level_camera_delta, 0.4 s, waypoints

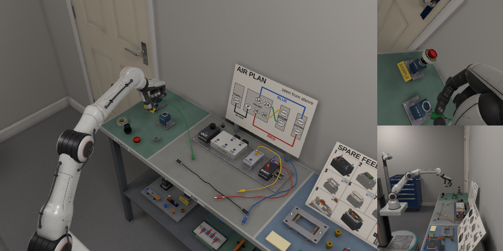R -183 1135 1424, 19 98 -3, 28 -2 96, 0, tips 24 53 155, 31 78 157, 10 64 89, -15 61 79, -31 59 72. Base. Camera 1307, -1 66 75, 100 1 0

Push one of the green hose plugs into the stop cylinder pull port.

R537453460490498466501t504516492i498485491m500500500r500500500l501500501 B500500500
